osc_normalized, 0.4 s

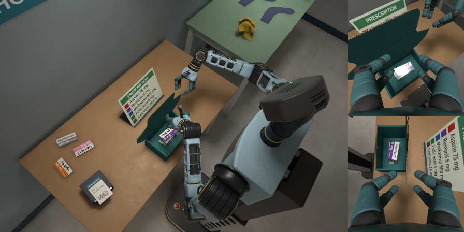R 494 -222 1055, 1 50 -87, 100 1 1, 34, tips 19 -25 131, 19 25 131, -19 25 131, -19 -26 132. L 404 -49 1082, 55 -39 -74, -56 -83 1, 55, tips 19 33 131, 19 -38 132, -19 -35 131, -19 35 131. Base. Camera 164 454 2105, 22 -43 -88, -78 -62 11

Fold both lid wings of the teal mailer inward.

[0.000, 0.000, 0.000, 0.000, 0.000, 0.000, 0.39, 0.000, 0.000, 0.000, 0.000, 0.000, 0.000, 0.000, 0.000, 0.000, 0.000, 0.000, 0.000, 0.076, 0.444, 0.262, 0.058, 0.061, -0.428, 0.34, 0.000, -0.015, 0.000, 0.000, 0.030, -0.002, 0.000, 0.027, -0.002, 0.000, -0.027, -0.002, 0.000, 0.000, 0.000]
